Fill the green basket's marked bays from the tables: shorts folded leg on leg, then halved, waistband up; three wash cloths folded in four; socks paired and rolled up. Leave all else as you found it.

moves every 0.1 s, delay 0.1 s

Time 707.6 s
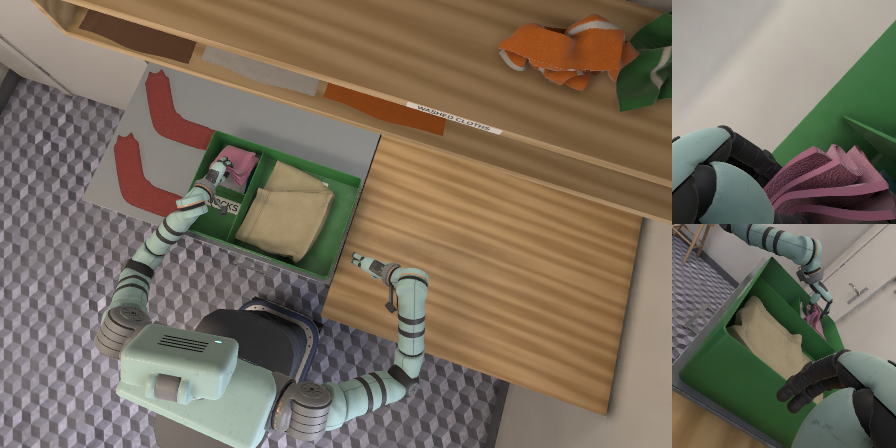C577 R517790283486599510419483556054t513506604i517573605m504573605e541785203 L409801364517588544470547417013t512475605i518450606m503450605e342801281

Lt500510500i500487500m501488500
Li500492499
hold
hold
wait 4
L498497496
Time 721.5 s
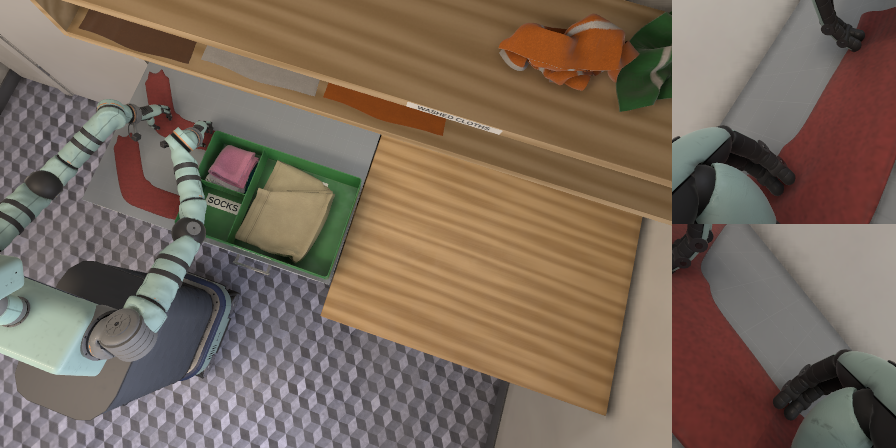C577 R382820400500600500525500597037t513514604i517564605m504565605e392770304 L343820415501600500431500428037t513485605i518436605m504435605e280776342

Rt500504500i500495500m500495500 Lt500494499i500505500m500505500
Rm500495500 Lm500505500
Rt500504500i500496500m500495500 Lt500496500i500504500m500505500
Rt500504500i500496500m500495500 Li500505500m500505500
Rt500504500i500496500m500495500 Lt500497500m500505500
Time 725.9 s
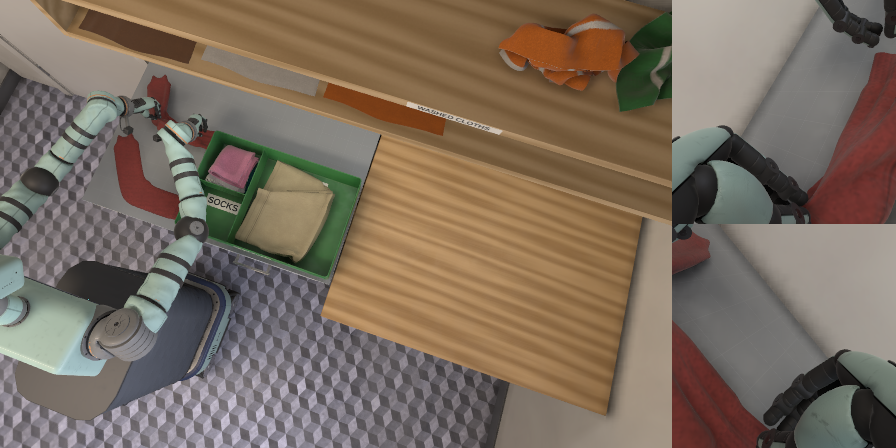C577 R382808400500600500525501597007t513529604i518549605m503550605e395767305 L343808415501600500431500428000t512468605i518457606m504457606e278773344

R500504498t500485500i500514500m500515500 Lm500501500
R500504498i500509500
R499504498
R499504498
R499504498
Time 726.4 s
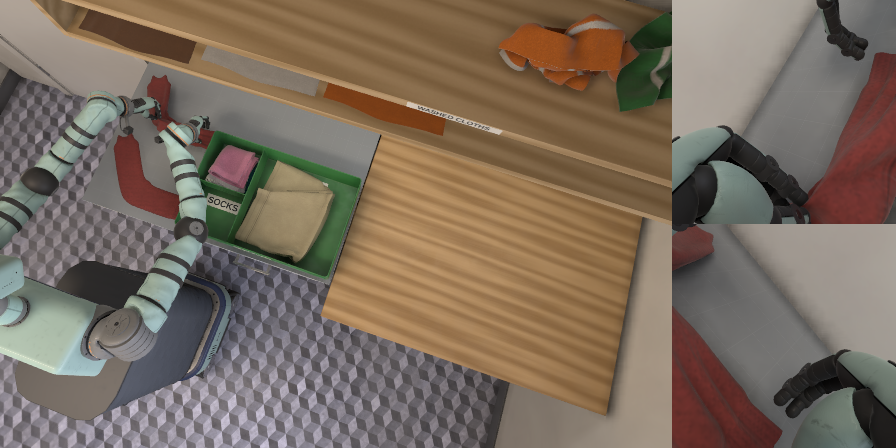C577 R382811400500600499525501597045t513511604i518568605m503569605e394768304 L343808415501600500431500428000t512468605i518457605m504458605e278773344

R499504498
R500504498
R500504498
R500504498
R500504498
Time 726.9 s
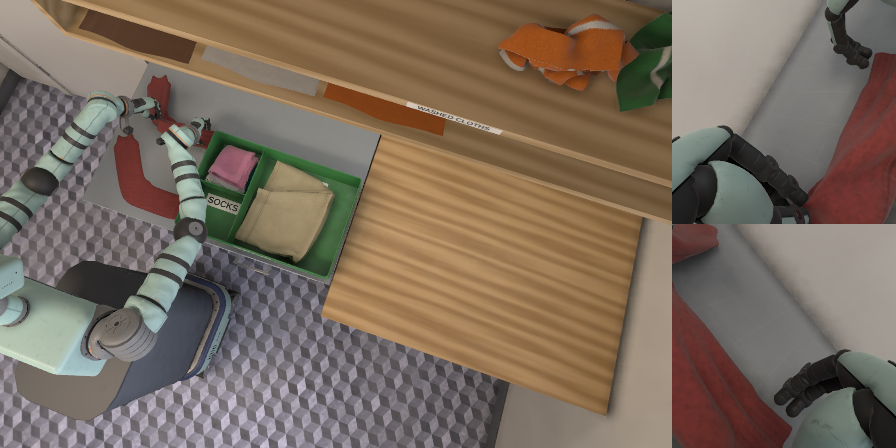C577 R382814400500600499525501597046t513510604i518568605m503569605e393769304 L343808415501600500431500428000t512468605i518457605m504458605e278773344

R500504498
R500504498
R500503498
hold
hold
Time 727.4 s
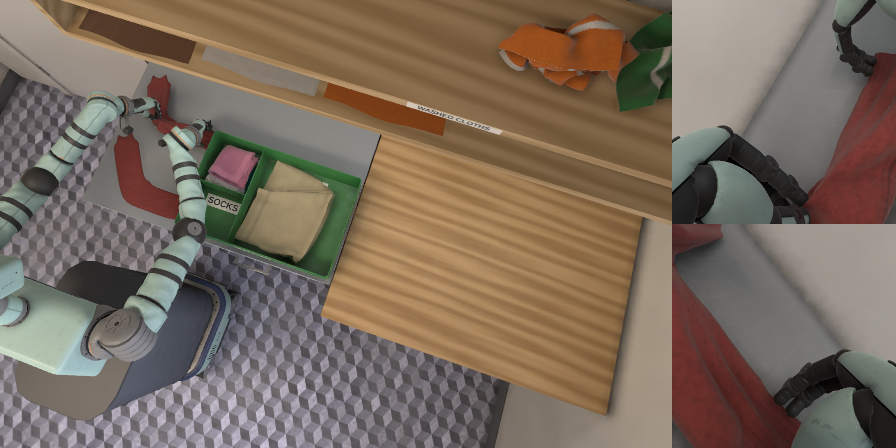C577 R382817400500600499525501597046t513510604i518568605m503569605e392770304 L343808415501600500431500428000t512468605i518457605m504458605e278773344

hold
R500500498
R500502498
R499502497
R499502497
R500502498
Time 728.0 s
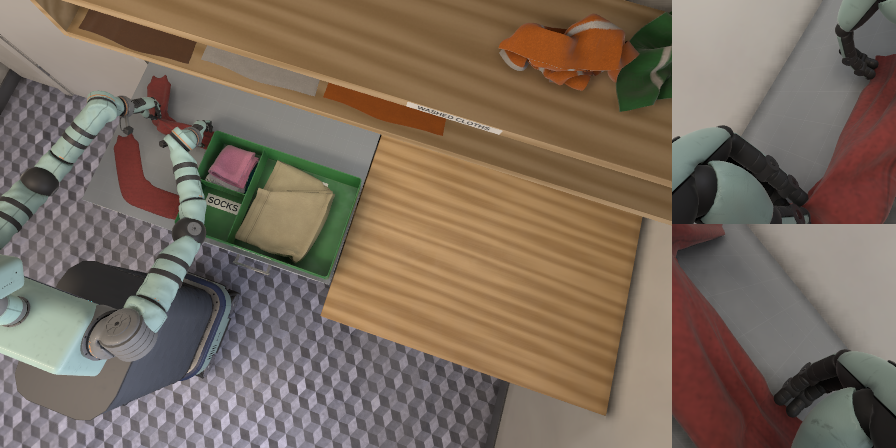C577 R382819400500600500525501597046t513510604i518568605m503569605e392770304 L343808415501600500431500428000t512468605i518457605m504458605e278773344

R500501498
R500500498
hold
hold
Rt500506500i500495500m500495500
hold
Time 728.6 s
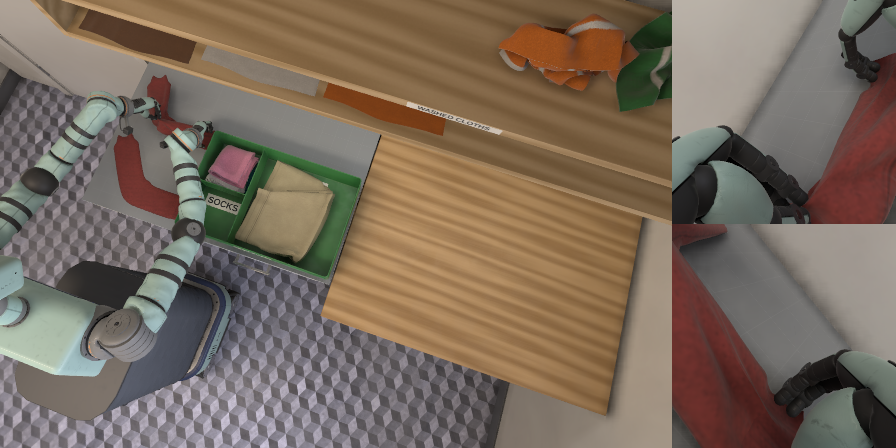C577 R382820400500600500525500597046t513510604i518568605m503569605e392770304 L343808415501600500431500428000t512468605i518457605m504458605e278773344

Rt500506500i500495500
Rt500504500i500495500m500496500
Rt500504500m500496500
Rt500504500i500495500m500496500
Rt500504500i500495500m500496500
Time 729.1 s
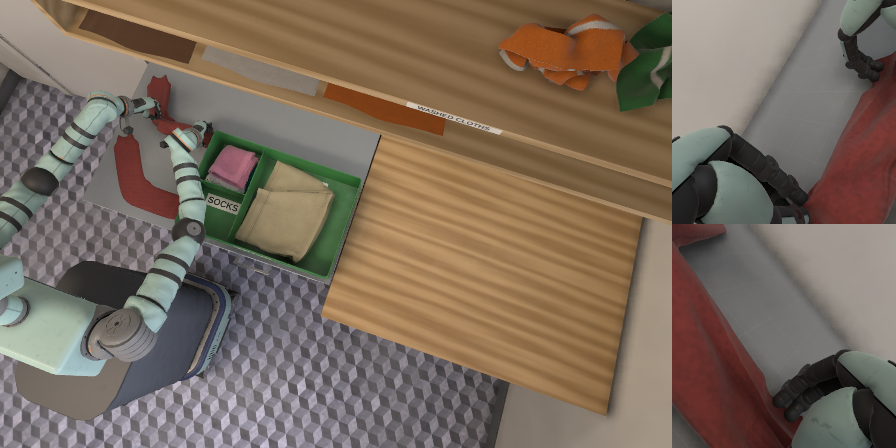C577 R382820400500600500525500597035t513517604i518565605m503563605e392770304 L343808415501600500431500428000t512468605i518457605m504458605e278773344

Rt500504500m500496500
Rt500504500i500494500m500496501
Rt500504500m500496501
Rt500505500i500499500m500495500
Rm500494500
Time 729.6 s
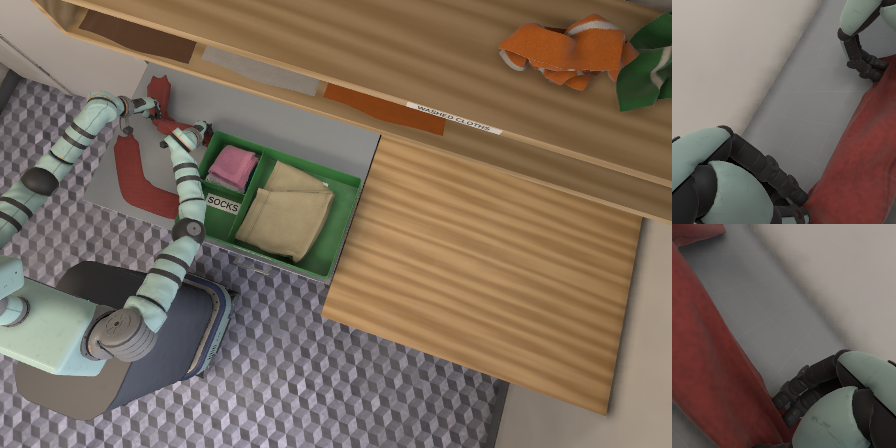C577 R382820400500600500525500597026t513522605i518563606m503558606e392770304 L343808415501600500431500428000t512468605i518457605m504458605e278773344

Rt500504500m500494500
Rt500505500m500494500
Rm500493499
Rt499505500m500493499
Rt499505500m500499499
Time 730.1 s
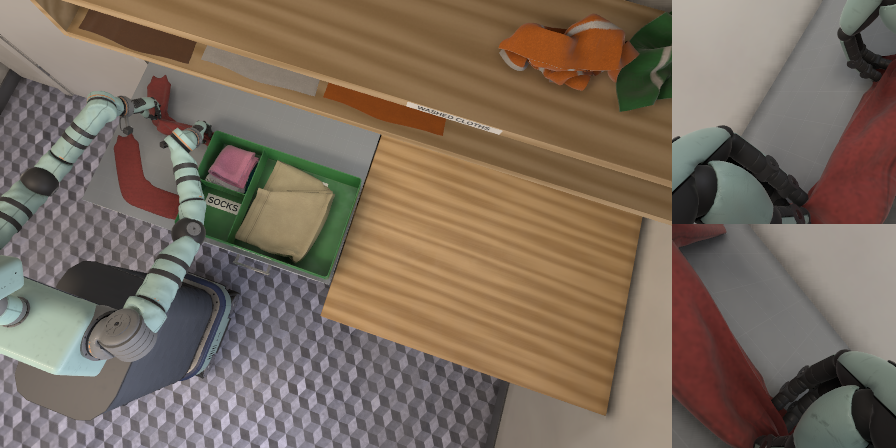C577 R382820400500600500525500597017t513528605i518563606m503552606e392770304 L343808415501600500431500428000t512468605i518457605m504458605e278773344

Rt500505500
Rt500506500
Rt500506500
Rt500507499
Rt500507499i500498500
